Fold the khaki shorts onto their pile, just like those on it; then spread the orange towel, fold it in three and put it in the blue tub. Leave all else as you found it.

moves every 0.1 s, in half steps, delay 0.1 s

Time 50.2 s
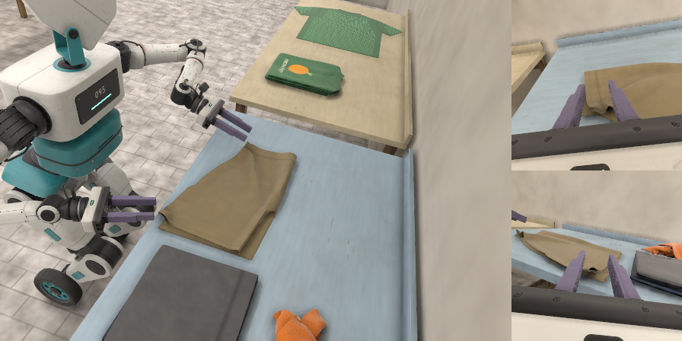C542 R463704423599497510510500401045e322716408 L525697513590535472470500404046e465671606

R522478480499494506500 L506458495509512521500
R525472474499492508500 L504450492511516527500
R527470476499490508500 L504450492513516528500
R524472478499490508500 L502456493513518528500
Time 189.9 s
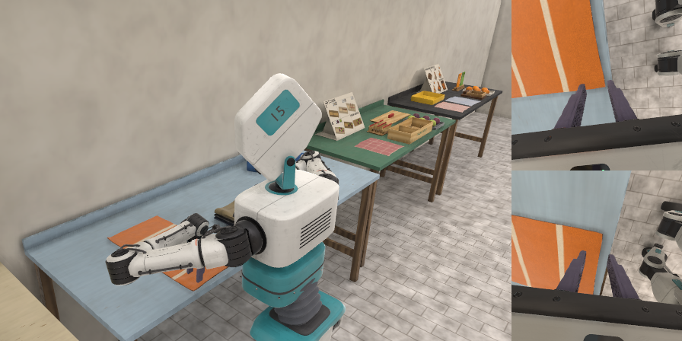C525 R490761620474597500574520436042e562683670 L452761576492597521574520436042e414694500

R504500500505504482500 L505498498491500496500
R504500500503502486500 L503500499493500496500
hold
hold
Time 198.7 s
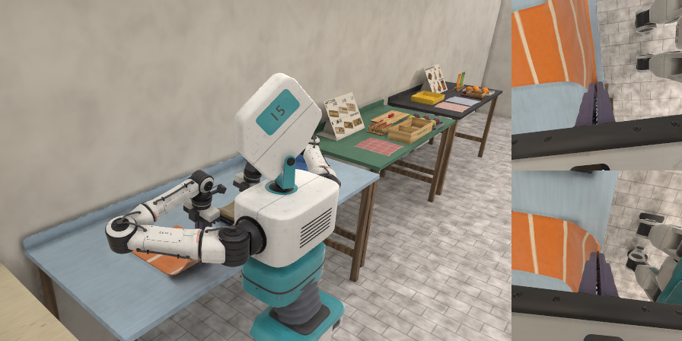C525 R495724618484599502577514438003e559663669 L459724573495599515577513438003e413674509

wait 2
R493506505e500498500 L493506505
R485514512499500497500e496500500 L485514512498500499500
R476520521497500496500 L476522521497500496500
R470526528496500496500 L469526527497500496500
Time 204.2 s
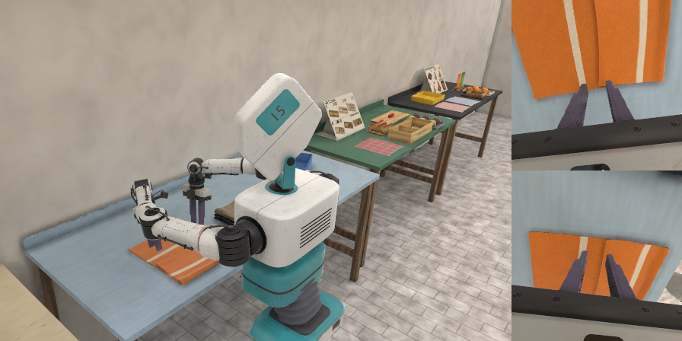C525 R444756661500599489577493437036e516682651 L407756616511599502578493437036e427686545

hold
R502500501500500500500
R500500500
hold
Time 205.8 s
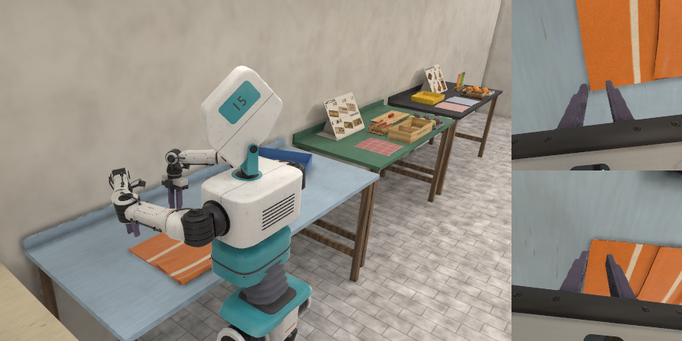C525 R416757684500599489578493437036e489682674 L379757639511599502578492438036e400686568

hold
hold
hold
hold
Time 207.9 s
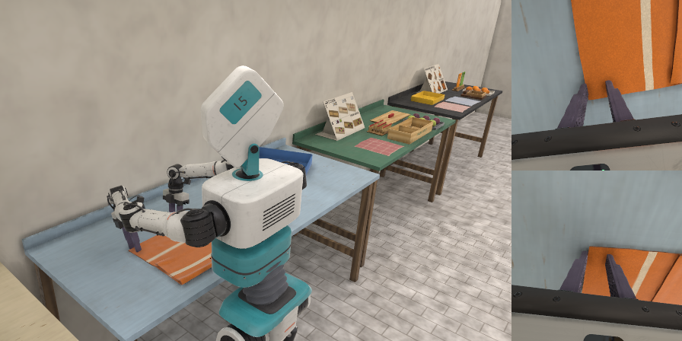C525 R417775681499599483578490438036e486692669 L381775637516599504577490437036e404695569

R502506501498500499493 L501508498501500498493
R503506499 L504508497
R506506496 L504508496
R510504494500500500493 L508506493498500499493
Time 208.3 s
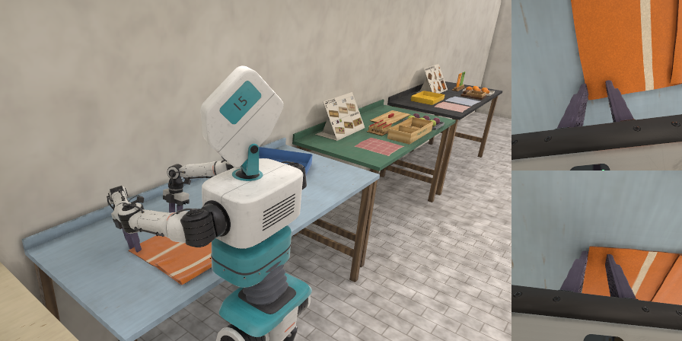C525 R417775681499599483578490438029e487692670 L381775637516599505577491437029e403696567

R511504492 L512506490
R511504492498500499493 L512506490498500499493
R508504493 L509504491
R507504495499502497494 L506504492498500499494
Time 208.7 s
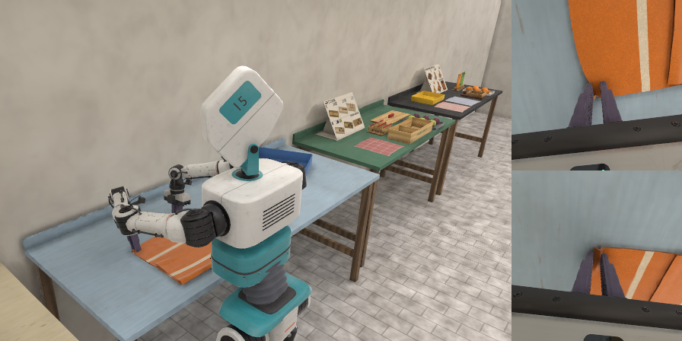C525 R419775680499599483578490438015e490692673 L383775636516599505577490437015e401696564

hold
R503502499500500500497 L502504496499500497497
hold
L501504498500500500497
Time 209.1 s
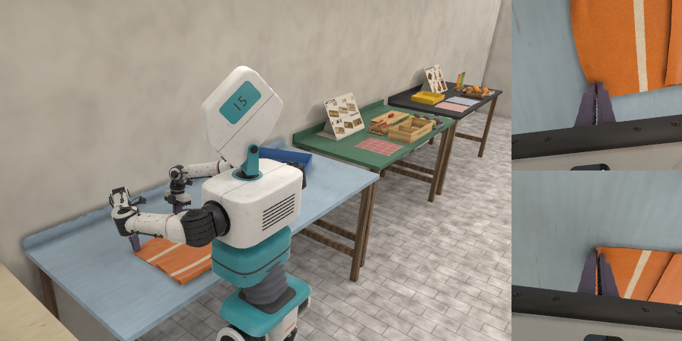C525 R419775679499599483577490437005e491692673 L383775635517598505577490437004e401696564

hold
R502502501500500500497
R502504501500500500504 L501504498498500499504
hold
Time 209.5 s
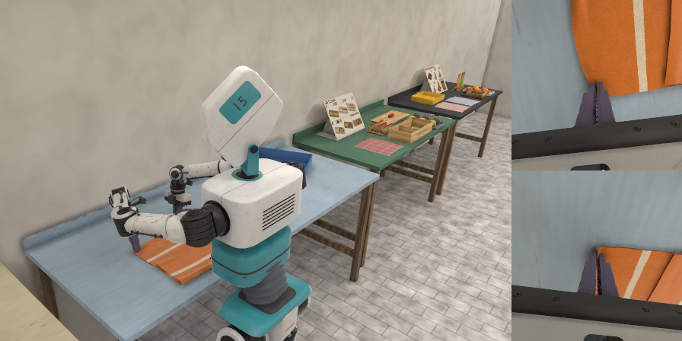C525 R419775679499599483577490437004e491692673 L383775635517598505577490437003e400697564

hold
hold
hold
R503492499499500497500 L501494498
R504480500 L501482498498500499500
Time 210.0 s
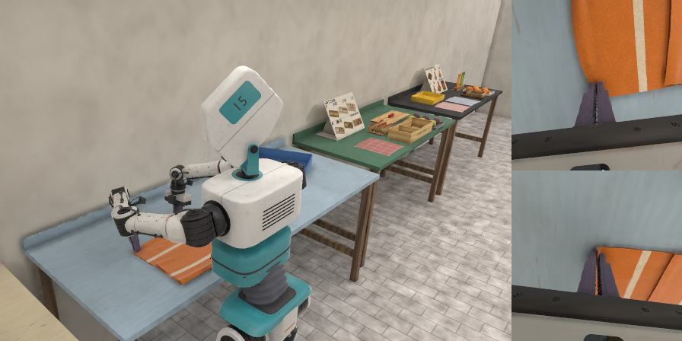C525 R420774679500598483577489438005e491692673 L383774635517598504577489437004e400696563

R504466497499500497500 L502468496
R507458495497500496500 L505458494497500496500
R511456492 L508458493497500496500e489474495
R513456493498500499500 L508460493
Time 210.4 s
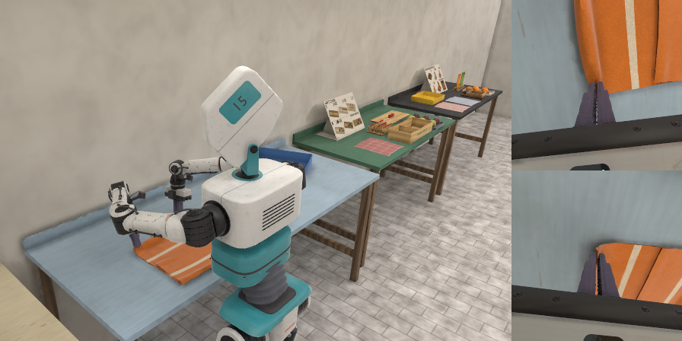C525 R421766678501598482577488438005e493687676 L385766634519598503577487438004e398692562

R513460491500502500500 L508464493500500500500
R514462489503502504500 L511466492503502504500
R518464487504502504500 L513468488504502504500
R521464484504502506500 L515468488504502504500
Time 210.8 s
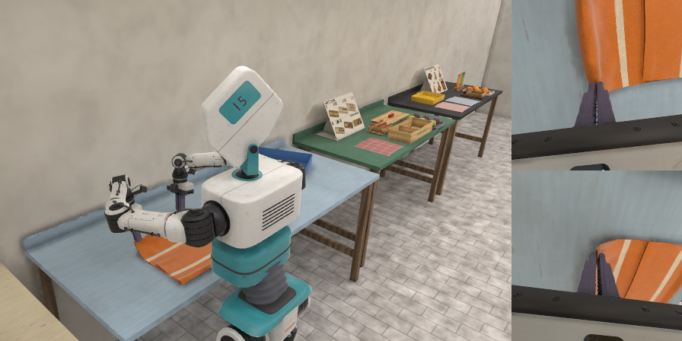C525 R424757676498599484577491436005e500683681 L387759632516599505577491437004e394689556

R523466480504502506500 L519470485504504504500
R525468481504504504500 L519474485504504504500
R521474484503502504500 L516480486503502504500
R515484488 L512488490501502503500
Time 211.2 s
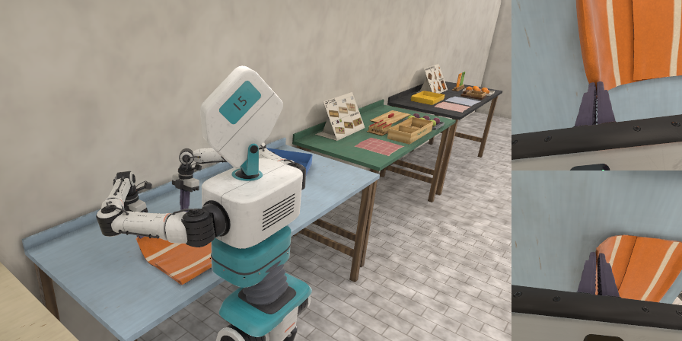C525 R429750672494599487576496435005e508679686 L391753629512599508576496435004e391688549

R508492493500500500500 L506494496
L503498499500500500500
hold
hold
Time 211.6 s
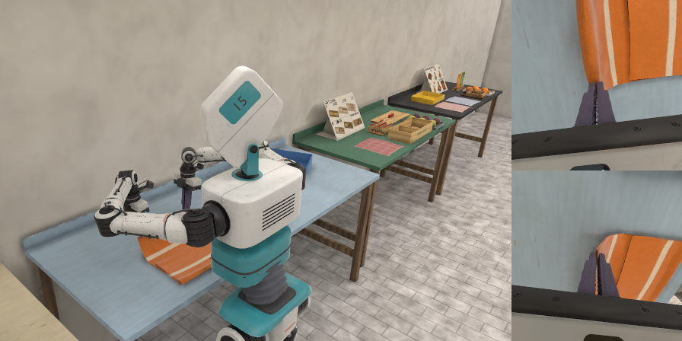C525 R430749671494599487576496435005e509678687 L392752629512599508576496435004e391687548

B498500500
B490500500
B476500500
B462500500
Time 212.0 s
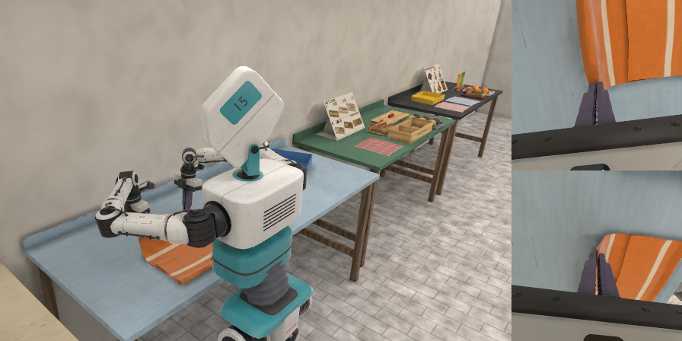C525 R434750668494599487576496435005e513679684 L395752626512599508576496435004e395687545

B452500500
B450500500
R500500500502502501500 B455500500
R499500502 B468500500
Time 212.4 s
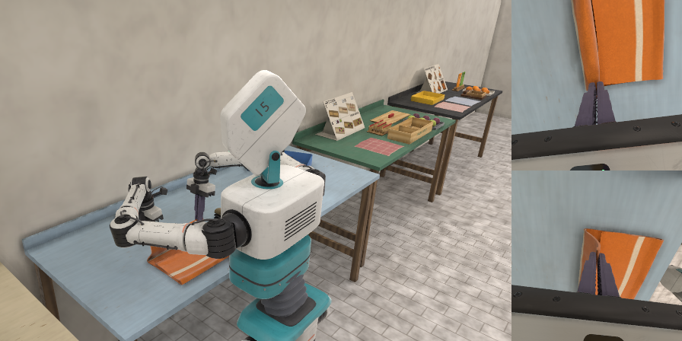C525 R452749653493599488575497434005e529678670 L413752611512599508576497435004e410687532

B484500499
R496504503498500499500
hold
hold
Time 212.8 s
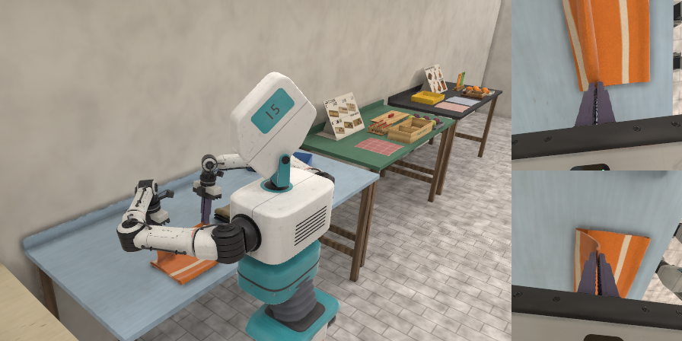C525 R453750652494599487575496434005e532679668 L414752610512599508576496435004e414687530

hold
hold
hold
hold
R504504496503500504500 L504502496503500504500
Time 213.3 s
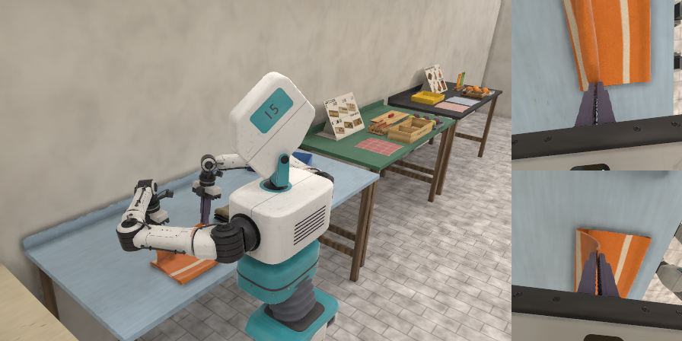C525 R453750652494599487575496434005e532678668 L414752610512599508576496435004e413687530

R512508490506502505500 L508506493505502507500
R520512483509502509500 L513510488509502509500
R523516480512502513500 L516512486513502511500
R526518479512502513500 L520514483512504513500
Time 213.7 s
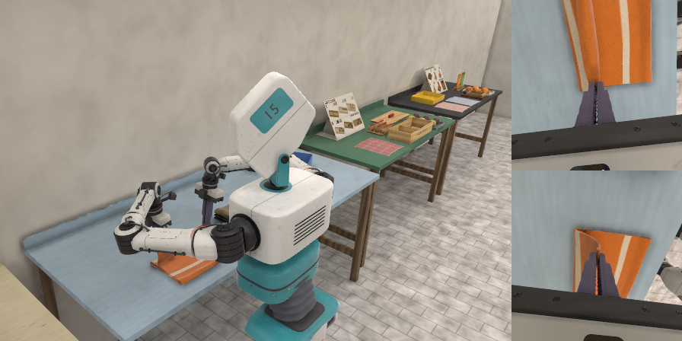C525 R457752649487599494574506433005e539679670 L417754607505599515575506434003e412689523

R526518479512504513500 L520514483512504513500
R523520480511504514500 L520516483512504513500
R523520480511502514500 L518518482512504513500
R523522480512502513500 L517518484512502513500
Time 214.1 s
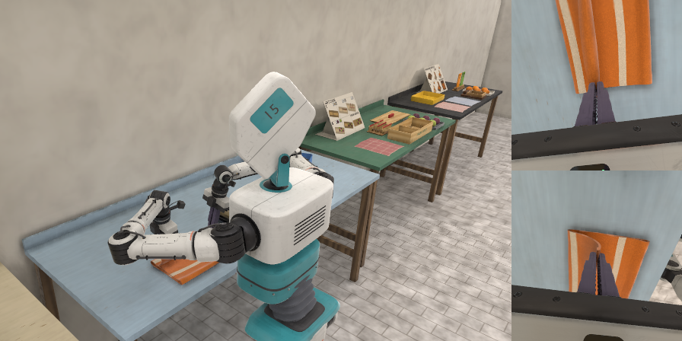C525 R462756644476597503571520433005e546681672 L421757604496597523571519433003e411691514

R523522480512502513500 L519520485513502513500
R522522482513502513500 L520520483513502513500
R522524482513502513500 L520520483512502513500
R521526481513502511500 L518522482512502513500
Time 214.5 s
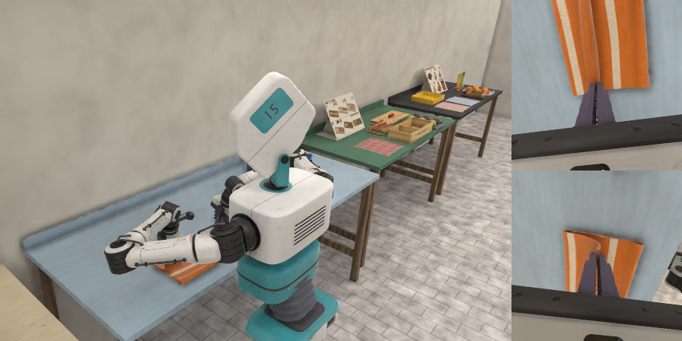C525 R467761640466593513568533434005e551684673 L426762600486593533568533434003e411695507

R520526483513502511500 L517524484512502513500
R515520488511502510500 L513520487511502510500
R511514492507502508500 L512514490507502508500
R506508496 L506508496
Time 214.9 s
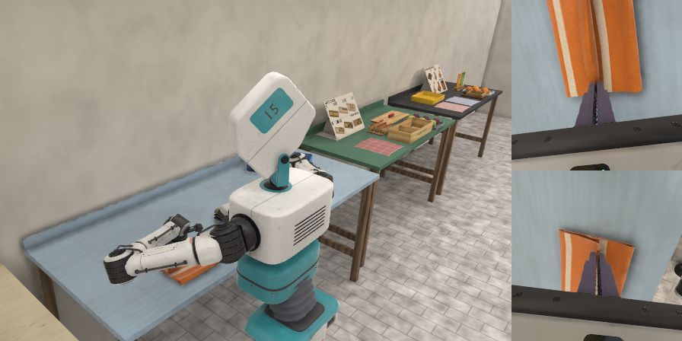C525 R470766637460590520564542436004e552689672 L429766597480590540564542436003e412698502

R503502499502500501500
R500500500 L500500500
hold
hold
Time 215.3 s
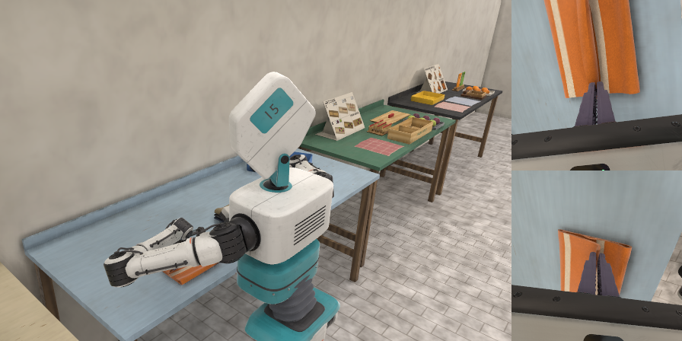C525 R471766637460589521564544436004e552689672 L429766597479589540564543436003e412699502

hold
hold
R499500502
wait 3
R506506496502500501500 L508506493504500502500
R511512492503500504500 L515514488
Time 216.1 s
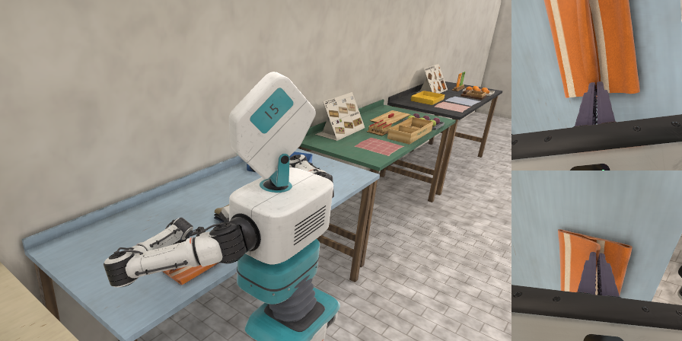C525 R471766637459589521564544437004e552689672 L429766597479589541564544436003e412699502

R512514490504500504500 L517514484503500504500
R512512490 L516512486503500504500
R508508493502500501500 L509506491
hold
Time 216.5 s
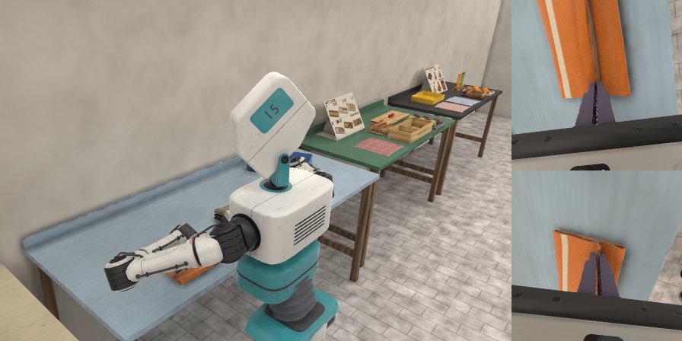C525 R473769635458588523563547438004e553692672 L433769594477588543563547437003e413701500

hold
hold
hold
R501494498500498500540 L501496498500498500540
R504492497500496500540e503486504 L504492497500496500540
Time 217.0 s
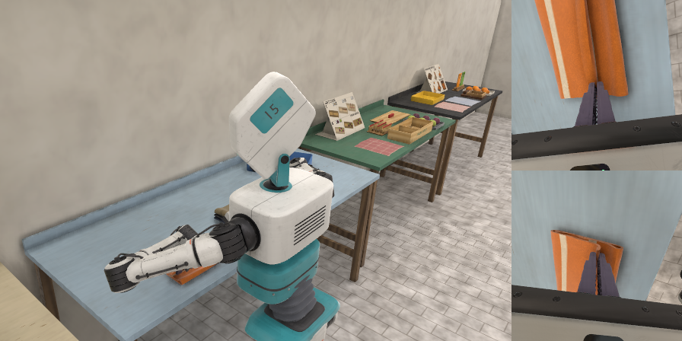C525 R473769635458588523563546438004e553692672 L433769594477588543563546438003e413701500

R507490495500498500540 L507492495500496500540
R508490493498500499540 L508492493498500499540
R509488491496500496540 L509488491496500496537
R512486490495500493525 L512484490494500495500e495484506
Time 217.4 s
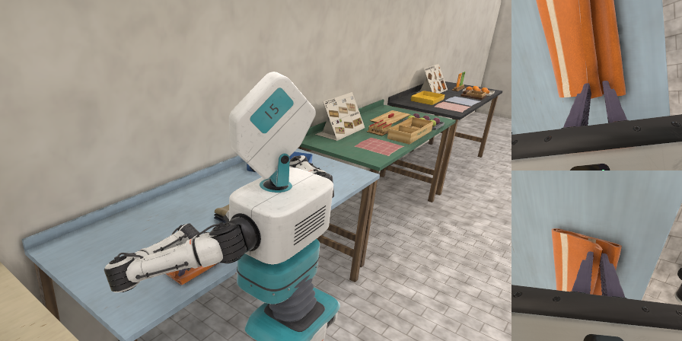C525 R475767633459589520564544438045e553689672 L435767592478589541565545438043e412700500

R512478490493500492500 L514478489491500491500e492478507
R512468490491500491500 L513470488489500490500e492476507
R512464490488500487500 L509464491489500490500
R509464491488500487500 L511464492488500487500
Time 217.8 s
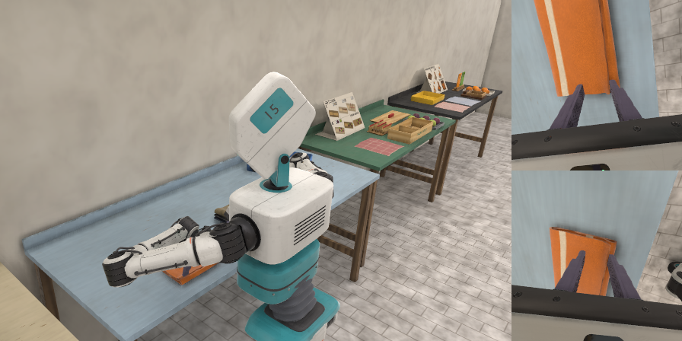C525 R478760631465593514567535435044e554684673 L437760590484593534567536435050e411695501

R505478494493500492500 L506478496
hold
R500500500
L500500500
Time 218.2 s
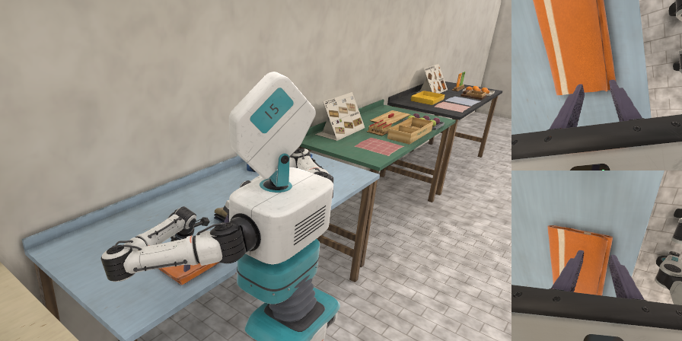C525 R479757630468594511569531434050e554682673 L438757589488594532569531434050e410694502

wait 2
R497500501497498501506 L502500501496498503506
R497500501496498504500 L504502502490496506500
R496502500495496506500 L507504504486494511500
R496504500492496507500 L509504504484492514500
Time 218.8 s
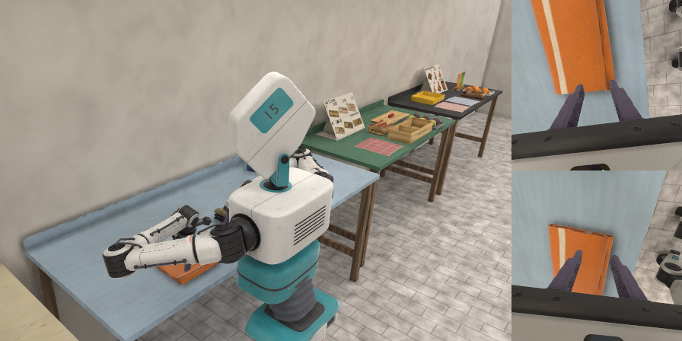C525 R478758630466594508569531435056e557683674 L439758590483595525569530434054e411694509

R494506499490496506500 L506504505483490516500
R494508499490494506500 L505508503483490516500
R494510499492494507500 L504510502483492516500
R495512497492496507500 L504512502483492516500
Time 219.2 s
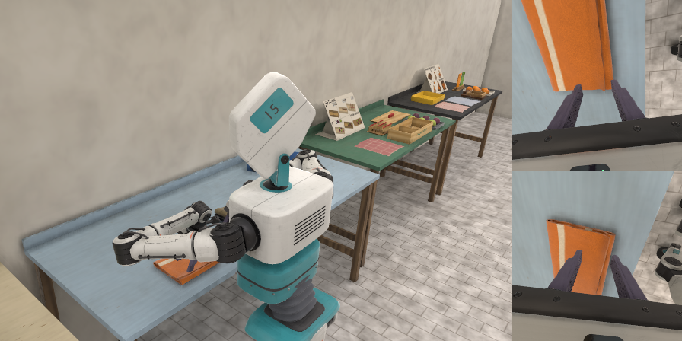C525 R477760630461592500570530435056e562684674 L440760590468594509570530435056e413694525

R495514497492496507500 L502512501483490516500
R496514500492494507500 L502512501481490515500e523488565
R496514500492494507500 L501514498481492515500e520474562
R496516498492496507500 L499514497484492514500e521474555
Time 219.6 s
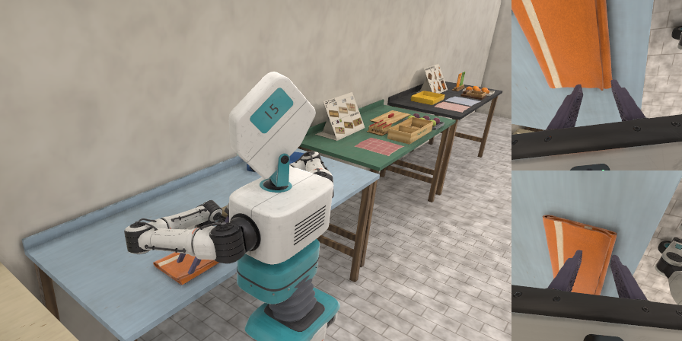C525 R475762630457590493571529436056e567686674 L441763590459591496571529436056e418692539

R498520499494498504500 L497518496488494510500e514484534
R497524501 L498524499e509492518
R498530499 L497532501
R498534499 L499534502
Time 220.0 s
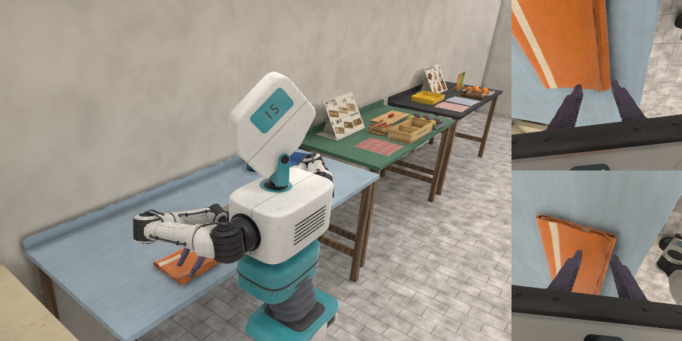C525 R475769629455589490571529436056e568689673 L440769590455589490571529436056e421690544

R498530499 L500530500
R498520499 L498522499
R499510502 L498510499
R502504501 L500504500
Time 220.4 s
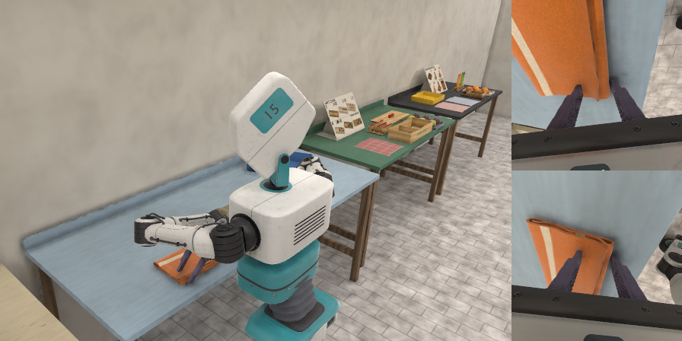C525 R475772629455589490571529436056e567691673 L440772590455589490571529436056e421693544

hold
R500504500500500500500
R500504500500500500494 L500504500500500500494
R499506502 L500506500
R499508502 L499508502
R496508504502500501494 L497510501
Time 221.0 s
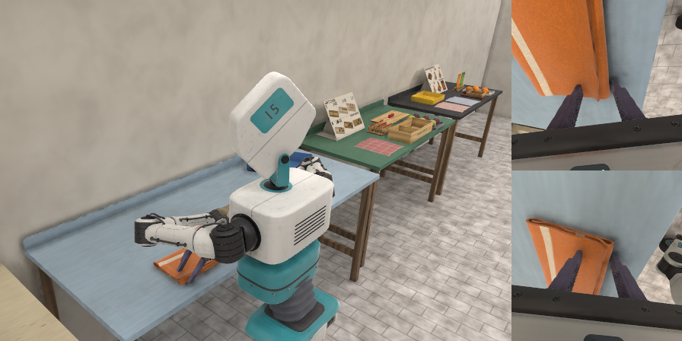C525 R475773629455589490571529436050e567691673 L440772590455589490571529436056e422693544

L493510505504500502494
R493508505500500500494 L492510507
R492510507 L490510506502500501494
R490510506501500503494 L489512508
